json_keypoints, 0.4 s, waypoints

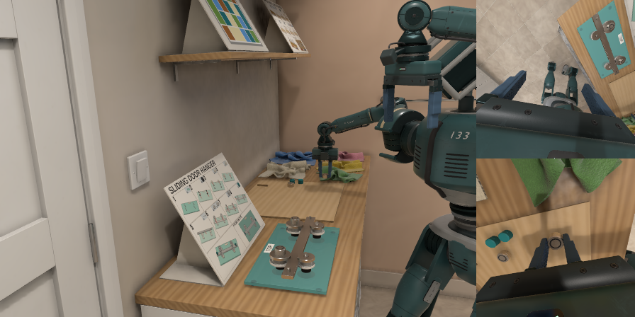R 24 -678 61, 1 -1 -100, -75 66 -1, 29. L 389 148 434, 0 0 -100, 0 -100 0, 110. Base. Camera 1065 803 570, -38 -90 -23, -92 40 -5
{"right": {"points": [23.7, -677.2, 181.2, 42.7, -694.2, 61.5, 6.2, -661.7, 61.0]}, "left": {"points": [389.0, 147.9, 554.2, 389.2, 82.9, 434.2, 389.0, 212.9, 434.2]}, "base": [0.0, 0.0, 0.000]}

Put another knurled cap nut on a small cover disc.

{"right": {"points": [106.2, -578.1, 200.2, 126.5, -584.8, 80.4, 88.7, -570.7, 80.0]}, "left": {"points": [389.2, 148.1, 554.1, 389.3, 83.0, 434.2, 389.2, 213.0, 434.1]}, "base": [-0.1, -0.1, 0.000]}
